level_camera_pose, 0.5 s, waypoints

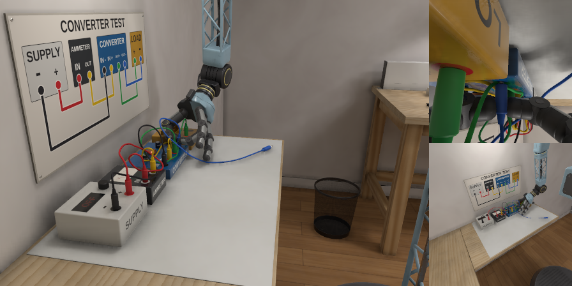R -109 359 973, -42 60 -69, 86 0 -52, 5, tips 0 -15 154, 30 95 176, 0 13 157, -30 95 176. Camera 408, 0 35 94, 100 0 0
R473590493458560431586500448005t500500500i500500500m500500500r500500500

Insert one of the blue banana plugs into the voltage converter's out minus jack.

R473593493458560431585500448000t500514493m500474484
